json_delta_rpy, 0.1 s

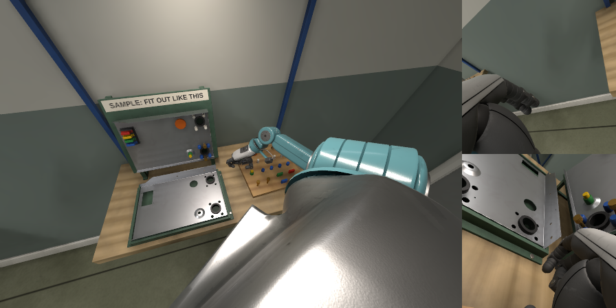R 346 -437 63, 0 1 -100, 83 56 0, 29, tips 16 16 107, 16 78 107, 6 43 74. L 362 302 255, 0 0 -100, -100 0 0, 96, tips 15 12 123, 21 -106 124, 4 -106 125. Base. Head -50 46. Camera 84 -61 634, 45 -53 -72, -76 -65 0

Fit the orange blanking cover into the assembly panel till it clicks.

{"right": {"position": {"x": 4.3, "y": -22.1, "z": 0.2}, "rotation": {"roll": -0.1, "pitch": -0.4, "yaw": -2.4}}}
